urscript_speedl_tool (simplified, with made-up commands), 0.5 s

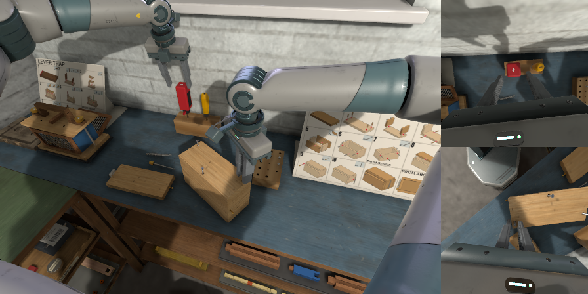R 44 473 367, 0 100 1, -46 -1 89, 19. L -168 393 736, 5 97 23, 98 0 -21, 66. Base. Camera 636, -3 70 71, 100 4 0

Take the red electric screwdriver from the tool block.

right: speedl(in_tool([0.000, 0.001, 0.000, 0.00, 0.00, 0.00]), a=5)
right: rq_move(217)
left: speedl(in_tool([0.000, -0.002, 0.135, 0.00, 0.00, 0.00]), a=5)
left: rq_move(124)
set_base([0.000, 0.000, 0.000])
